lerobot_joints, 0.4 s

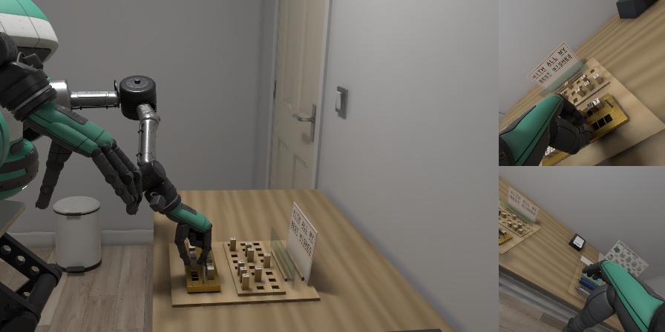R joints -35 70 87 117 90 -98 7, 338 -480 339, 0 0 -100, 100 0 0, 96, tips 15 -12 123, 21 106 124, 4 106 125, -13 107 122, -28 104 102. L joints 103 12 -114 101 53 -73 106, 487 -46 50, -1 2 -100, -100 -9 0, 6, tips 16 -32 124, 16 -60 125, 7 -45 62, -10 -42 56, -22 -42 51. Torso joints 240. Base. Camera 470 -1180 579, 11 96 -26, 99 -11 4
{"right_j1.pos": -35.2, "right_j2.pos": 69.9, "right_j3.pos": 87.0, "right_j4.pos": 117.1, "right_j5.pos": 89.9, "right_j6.pos": -97.6, "right_j7.pos": 7.1, "right_grip.pos": 100, "right_thumb_x.pos": 14.9, "right_thumb_y.pos": -12.1, "right_thumb_z.pos": 123.1, "right_index_x.pos": 21.1, "right_index_y.pos": 105.7, "right_index_z.pos": 124.2, "right_middle_x.pos": 3.9, "right_middle_y.pos": 106.3, "right_middle_z.pos": 125.3, "right_ring_x.pos": -12.5, "right_ring_y.pos": 106.7, "right_ring_z.pos": 121.6, "right_little_x.pos": -28.2, "right_little_y.pos": 104.4, "right_little_z.pos": 102.2, "left_j1.pos": 103.1, "left_j2.pos": 12.1, "left_j3.pos": -113.9, "left_j4.pos": 100.7, "left_j5.pos": 52.9, "left_j6.pos": -73.5, "left_j7.pos": 105.5, "left_grip.pos": 6, "left_thumb_x.pos": 15.6, "left_thumb_y.pos": -32.1, "left_thumb_z.pos": 124.2, "left_index_x.pos": 16.0, "left_index_y.pos": -60.4, "left_index_z.pos": 125.3, "left_middle_x.pos": 6.6, "left_middle_y.pos": -45.0, "left_middle_z.pos": 62.4, "left_ring_x.pos": -10.1, "left_ring_y.pos": -42.4, "left_ring_z.pos": 56.1, "left_little_x.pos": -21.9, "left_little_y.pos": -41.8, "left_little_z.pos": 50.9, "t1.pos": 240.2, "forward.pos": 0.0, "left.pos": 0.0, "turn_left.pos": 0.0}

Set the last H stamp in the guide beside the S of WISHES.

{"right_j1.pos": -35.2, "right_j2.pos": 69.9, "right_j3.pos": 87.0, "right_j4.pos": 117.1, "right_j5.pos": 89.9, "right_j6.pos": -97.6, "right_j7.pos": 7.1, "right_grip.pos": 100, "right_thumb_x.pos": 14.9, "right_thumb_y.pos": -12.0, "right_thumb_z.pos": 123.1, "right_index_x.pos": 21.1, "right_index_y.pos": 105.6, "right_index_z.pos": 124.3, "right_middle_x.pos": 3.9, "right_middle_y.pos": 106.3, "right_middle_z.pos": 125.3, "right_ring_x.pos": -12.6, "right_ring_y.pos": 106.7, "right_ring_z.pos": 121.6, "right_little_x.pos": -28.2, "right_little_y.pos": 104.3, "right_little_z.pos": 102.2, "left_j1.pos": 104.4, "left_j2.pos": 12.5, "left_j3.pos": -112.2, "left_j4.pos": 100.7, "left_j5.pos": 54.8, "left_j6.pos": -74.4, "left_j7.pos": 103.7, "left_grip.pos": 9, "left_thumb_x.pos": 15.6, "left_thumb_y.pos": -30.5, "left_thumb_z.pos": 124.2, "left_index_x.pos": 15.4, "left_index_y.pos": -62.6, "left_index_z.pos": 125.3, "left_middle_x.pos": 6.6, "left_middle_y.pos": -44.4, "left_middle_z.pos": 67.0, "left_ring_x.pos": -10.1, "left_ring_y.pos": -40.4, "left_ring_z.pos": 60.6, "left_little_x.pos": -21.9, "left_little_y.pos": -41.3, "left_little_z.pos": 54.5, "t1.pos": 240.2, "forward.pos": -0.2, "left.pos": -0.1, "turn_left.pos": 0.0}
